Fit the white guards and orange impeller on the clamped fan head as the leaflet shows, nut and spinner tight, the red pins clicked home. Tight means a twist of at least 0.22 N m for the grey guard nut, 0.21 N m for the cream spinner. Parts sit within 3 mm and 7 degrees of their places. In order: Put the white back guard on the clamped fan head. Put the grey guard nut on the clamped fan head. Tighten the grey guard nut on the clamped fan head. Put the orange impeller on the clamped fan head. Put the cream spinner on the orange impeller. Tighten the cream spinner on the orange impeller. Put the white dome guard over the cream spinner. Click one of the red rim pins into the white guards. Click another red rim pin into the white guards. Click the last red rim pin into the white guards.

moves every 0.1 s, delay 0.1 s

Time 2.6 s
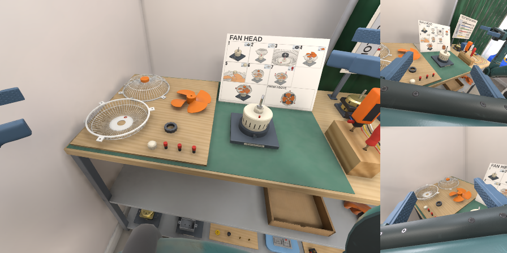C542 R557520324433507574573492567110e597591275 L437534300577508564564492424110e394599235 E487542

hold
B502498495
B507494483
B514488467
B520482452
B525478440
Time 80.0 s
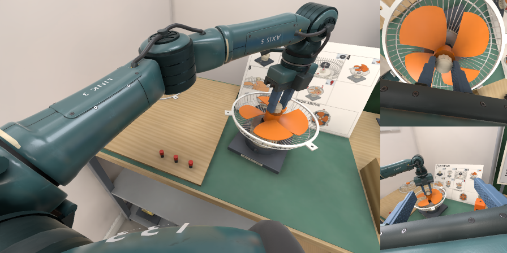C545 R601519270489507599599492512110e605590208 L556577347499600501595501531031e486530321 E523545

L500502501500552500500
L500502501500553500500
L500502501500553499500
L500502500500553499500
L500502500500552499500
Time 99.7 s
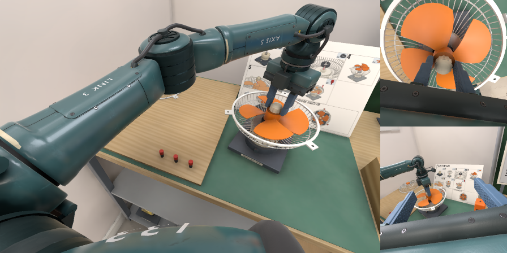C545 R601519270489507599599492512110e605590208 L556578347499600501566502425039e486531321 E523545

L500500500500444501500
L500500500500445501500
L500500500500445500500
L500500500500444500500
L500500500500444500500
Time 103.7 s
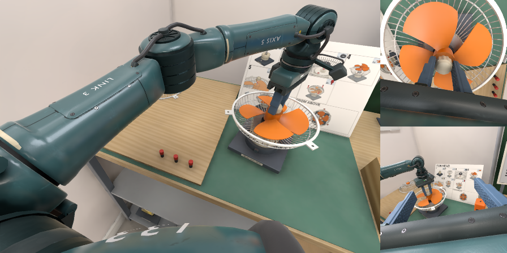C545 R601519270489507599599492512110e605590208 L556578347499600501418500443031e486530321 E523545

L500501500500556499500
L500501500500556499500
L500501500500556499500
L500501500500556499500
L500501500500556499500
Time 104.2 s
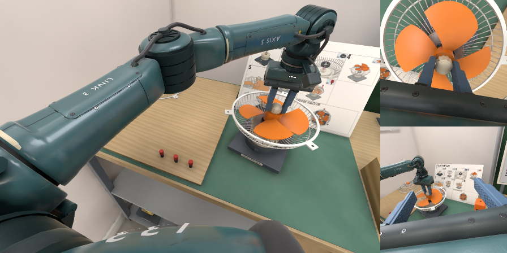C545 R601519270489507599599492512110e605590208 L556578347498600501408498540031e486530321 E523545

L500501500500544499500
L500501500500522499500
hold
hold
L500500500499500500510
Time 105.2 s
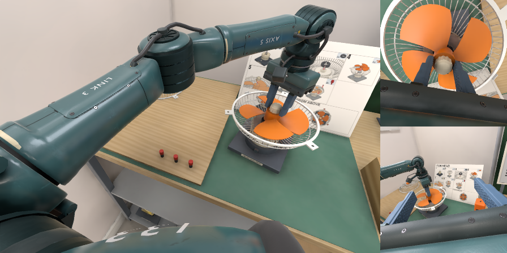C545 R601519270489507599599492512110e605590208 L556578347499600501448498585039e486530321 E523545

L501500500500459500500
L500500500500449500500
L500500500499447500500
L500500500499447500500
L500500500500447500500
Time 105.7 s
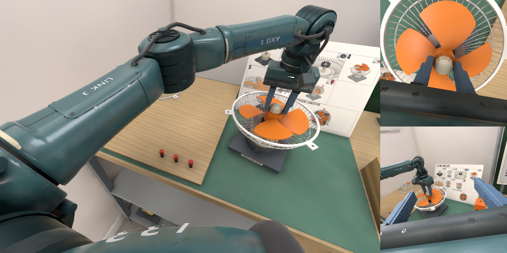C545 R601519270489507599599492512110e605590208 L556578347499600501405499531039e486530321 E523545

L500500500500447501500
L500500501500447501500
L500500500500447500500
L500500500500447500500
L499500500500447500500
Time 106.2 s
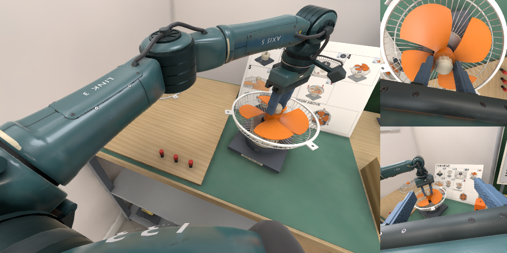C545 R601519270489507599599492512110e605590208 L556578347499600501421500438039e486530321 E523545

L500500500500448500500
L500500500500447500500
L500500500499447500500
L500500500499447500500e500504500
L500500500500446500500
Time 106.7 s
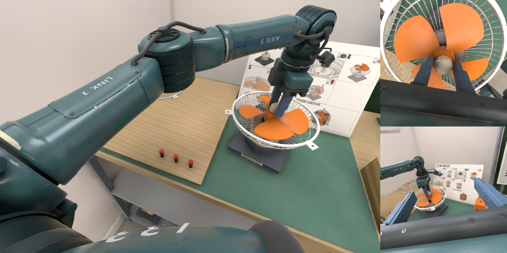C545 R601519270489507599599492512110e605590208 L556578347499600501507501400039e486530321 E523545

L500500500500447501500
L500500500500447501500
L500500500500447500500
L500500500500447500500
L500500500499447500500
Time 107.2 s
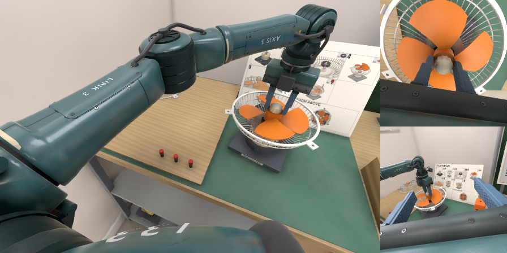C545 R601518270489507599599492512110e606590208 L556578347499600501587502451039e486530321 E523545

L500500499499447500500
L500500500500446500500
L500500500500451501500
L500500500500469501500
hold
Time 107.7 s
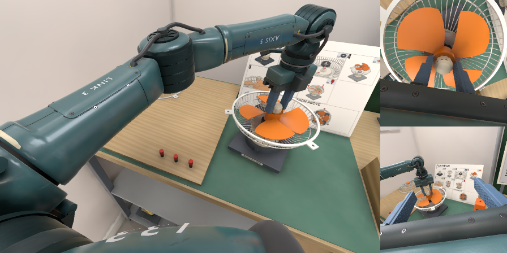C545 R601518270489507599599492512110e606590208 L556578347499600501590500544039e486530321 E523545

L500500500500498500500
L500500500500500500461
hold
hold
hold
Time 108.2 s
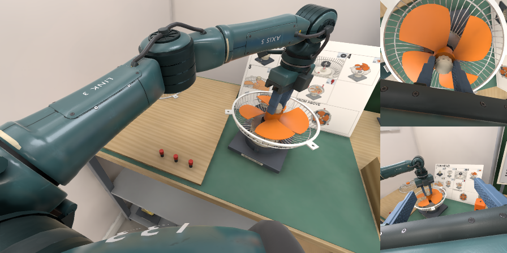C545 R601518270489507599599492512110e606590208 L556578347499600501585501553032e486530321 E523545

L500500500500504500500
L500500500500522500500
L500500500500542500500
L500500500500552499500
L500500500500553499500
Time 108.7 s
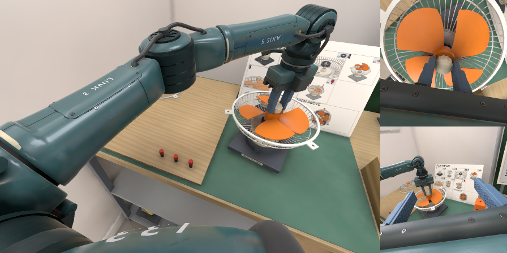C545 R601518270489507599599492512110e606590208 L556578347498600501597501524031e486530321 E523545

L500500500500553499500
L500500500500553499500
L500500500500553499500
L500500500500553499500
L500500500500554499500
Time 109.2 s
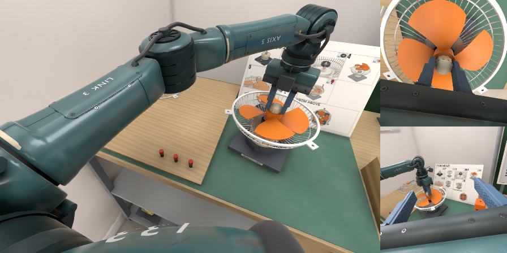C545 R601518270489507599599492512110e605590208 L556578347498600501574502433031e486530320 E523545

L500500500500553499500
L500500500500554499500
L500500500499554499500
L500500500499554499500
L500501500499553499500
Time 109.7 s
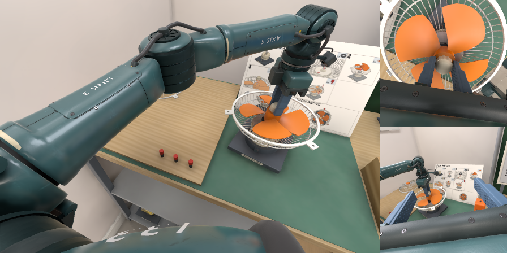C545 R601518270489507599599492512110e606590208 L556578347498600502484501401031e486530321 E523545

L500501500500553499500
L500501500500553499500
L500501500500554500500
L500501500500554500500
L500501500500554500500
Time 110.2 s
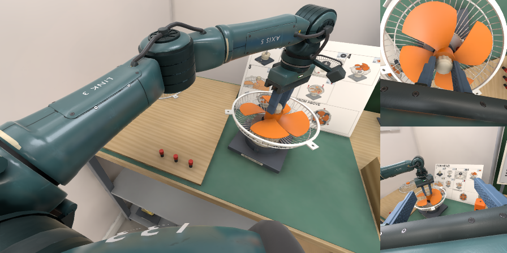C545 R601518270489507599599492512110e606590208 L556578347499600501409499458031e486530321 E523545

L500501500500551500500
L500501501500532499500
L500501500500513499500
hold
hold
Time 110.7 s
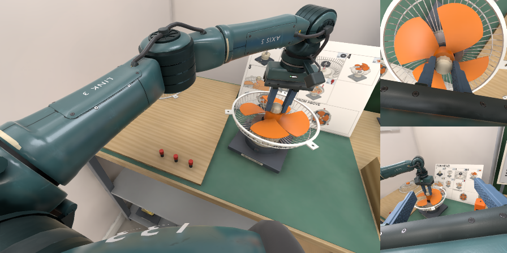C545 R601518270489507599599492512110e606590208 L556578347499600501403498523030e486530321 E523545

L500501501500502500514
hold
hold
hold
hold
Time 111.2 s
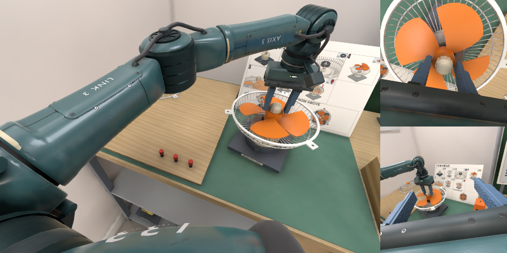C545 R601518270489507599599492512110e605590208 L556578347498600501403498525044e487530321 E523545

hold
hold
L500489500
L499478501500499500500
L493470505501493497500
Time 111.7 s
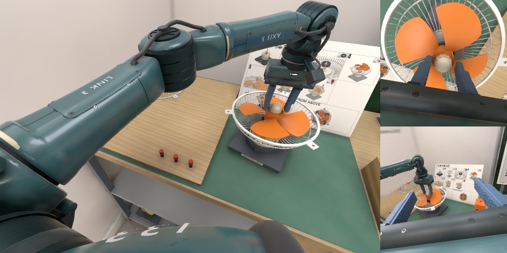C545 R601518270489507599599492512110e606590207 L556575347499600501403498525044e486529320 E523545

L484471510501486495500
L474484517501479493500
L469499520501474492500
L466506524501470490500
L463508527501468488522
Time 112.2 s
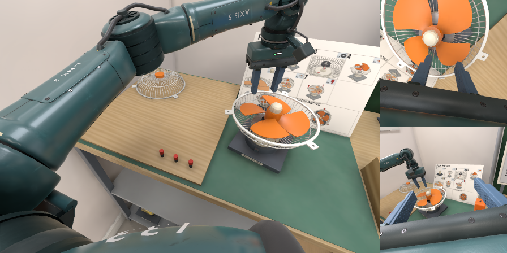C545 R601518270488507599599492512110e605590208 L544567355510599505401510490044e471525328 E523545

L461508530501466486500
L460508532500464485500
L460508534500464483500
L461509534499465482500
L461508535498466482500
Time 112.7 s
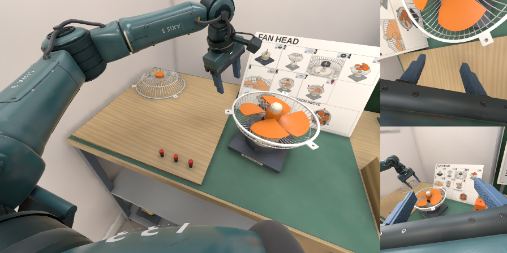C545 R601518270488507599599492512110e606590208 L524572371530593519433535435066e441532333 E523545

L460508537498465481500
L461507538498466480500
L461508539498466480500
L460508541498466479500
L461508541498467479500
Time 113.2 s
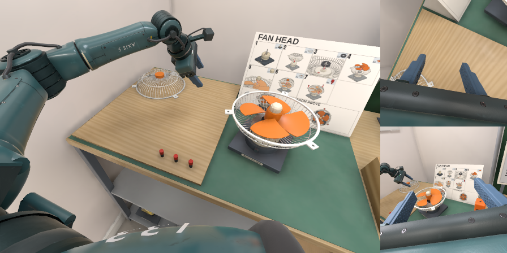C545 R601518270488507599599492512110e606590208 L503576392544580541500545411066e418540329 E523545

L461508542498468480500
L460509544498468480500
L460508544498468480500
L461509544498468481500
L463509544498469483500
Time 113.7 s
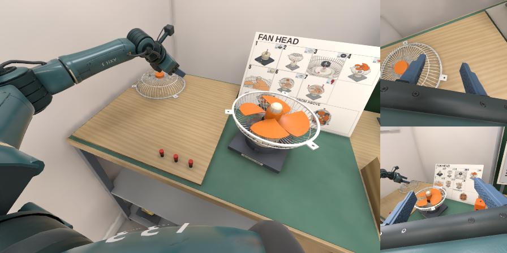C545 R601518270489507599599492512110e606590208 L482581415540566564565529430066e409547324 E523545

L464510544498469484500
L466509542498470486500
L468509539498473488500
L475507532498478491500
L482506524499483493500
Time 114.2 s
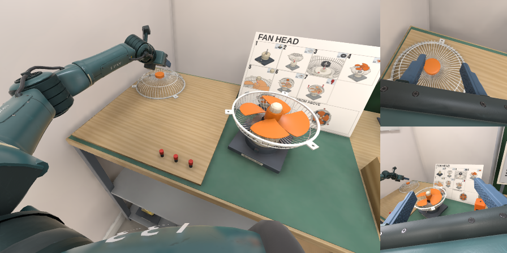C545 R601518270489507599599492512110e606590208 L464585438519561577596505473066e418551327 E523545

L491502512500490496500
hold
hold
L501500500
L501502501
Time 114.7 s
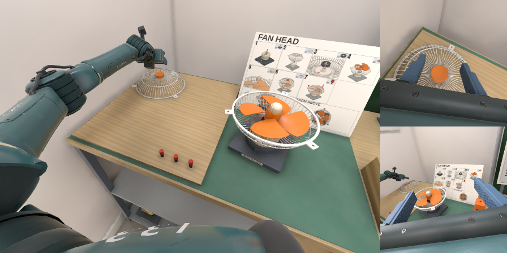C545 R601518270489507599599492512110e606590208 L460586442512560579599500485066e424551329 E523545

L501509501500500501500
L501518501500500502500
L501526501
L501529501
L499525500500500501500
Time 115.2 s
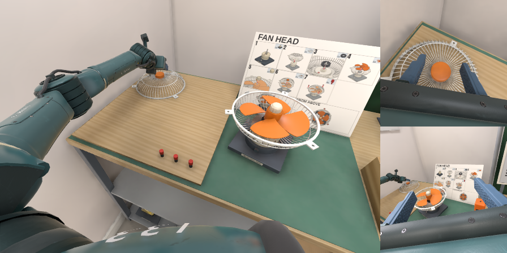C545 R601518270489507599599492512110e606590208 L461594443511560579599502485066e427554329 E523545

L500516500
L500507499
hold
L500500500
L500500501500500500460
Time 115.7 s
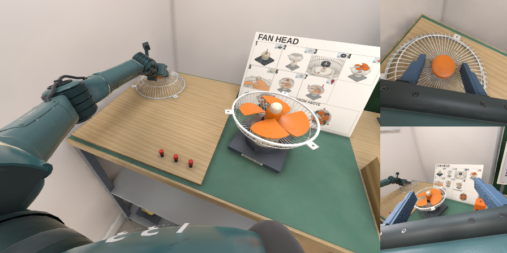C545 R601518270489507599599492512110e606590208 L461600443511560579599502485066e429557329 E523545

L500500500500500500460
L500499500500500500460
L500500500500500500460
L500500500500500500460
L500500500500500500490
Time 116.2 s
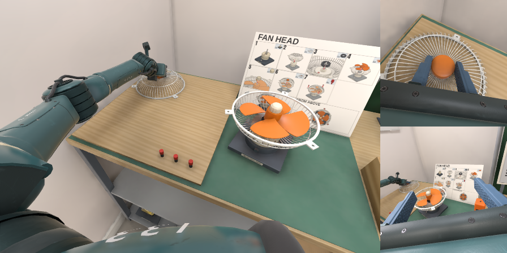C545 R601518270489507599599492512110e606590208 L461600443511560579599502485042e429557329 E523545

L500500500500500500490
L500500500500500500490
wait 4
L500490500
L502479498
L510468491501501500500
L520464482
L528467474500502500500
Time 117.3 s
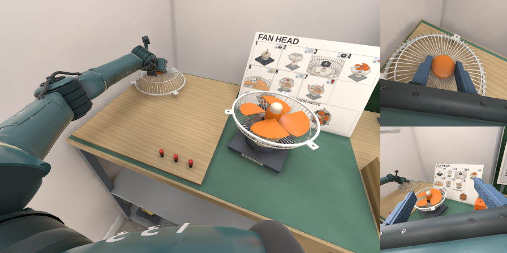C545 R601518270489507599599492512110e606590207 L462593441511560579599502485042e425554329 E523545

L534473469
L536478467499502499500
L538478467499503499500
L537478467500503500500
L537479466500502500500
